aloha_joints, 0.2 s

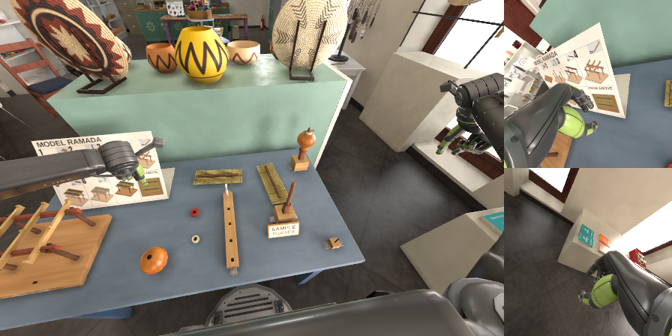R joints 67 72 -48 63 37 -100 79, 417 -709 1047, 0 1 -100, -20 -98 -1, 19, tips 15 23 124, 15 71 125, 6 43 74, -10 40 66, -22 39 60. L joints 100 54 -117 105 -129 76 -77, 526 327 944, 1 3 -100, -76 -65 -3, 25, tips 15 -27 125, 24 -67 125, 7 -67 125, -10 -40 66, -22 -39 60. Torso joints 451. Base. Head -8 48. Camera 101 -13 1419, 66 -9 -74, -14 -99 0
[1.746, 0.938, -2.042, 1.839, -2.255, 1.323, -1.348, 0.26, 0.015, -0.027, 0.125, 0.024, -0.067, 0.125, 0.007, -0.067, 0.125, -0.010, -0.040, 0.066, -0.022, -0.039, 0.060, 1.169, 1.260, -0.839, 1.096, 0.652, -1.741, 1.386, 0.19, 0.015, 0.023, 0.124, 0.015, 0.071, 0.125, 0.006, 0.043, 0.074, -0.010, 0.040, 0.066, -0.022, 0.039, 0.060, 0.451, 0.000, 0.000, 0.000, -0.141, 0.833]

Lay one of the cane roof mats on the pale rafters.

[1.708, 0.837, -2.024, 1.788, -2.273, 1.248, -1.404, 0.27, 0.015, -0.026, 0.125, 0.024, -0.067, 0.125, 0.007, -0.067, 0.125, -0.010, -0.040, 0.066, -0.021, -0.039, 0.060, 1.168, 1.261, -0.838, 1.097, 0.653, -1.741, 1.387, 0.19, 0.015, 0.024, 0.124, 0.015, 0.071, 0.125, 0.006, 0.043, 0.074, -0.010, 0.041, 0.066, -0.021, 0.039, 0.059, 0.451, 0.000, 0.000, 0.000, -0.140, 0.833]
